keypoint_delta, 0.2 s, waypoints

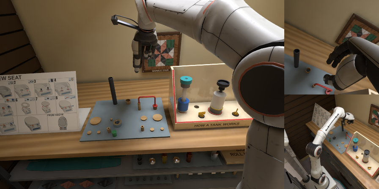R -38 264 663, -17 99 0, 3 1 100, 34, tips 21 38 176, 34 94 178, 9 94 178, -14 57 93, -30 56 85. Base. Camera 531, -3 54 84, 100 5 0

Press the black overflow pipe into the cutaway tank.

R452514517496500504492499496t500500500i500501500m500500500r500500499l500500500 B500500500
